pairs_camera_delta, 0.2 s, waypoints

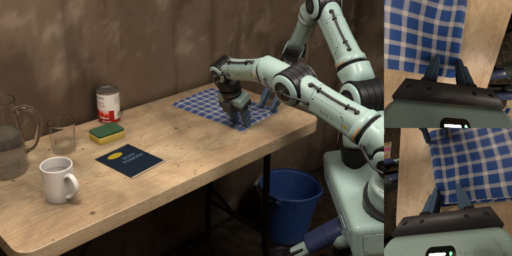R 267 -77 1749, -43 90 -11, -73 -27 63, 39. L 164 -23 1637, 31 69 65, 73 27 -63, 40. Camera 706, 1 -90 -43

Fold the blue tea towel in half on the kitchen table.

R: position x=+2 y=+4 z=-1 rotation rx=-0.3 ry=+0.3 rz=-0.6 grip=-33 | L: position x=+2 y=+5 z=+0 rotation rx=-0.7 ry=+0.1 rz=-0.3 grip=-40
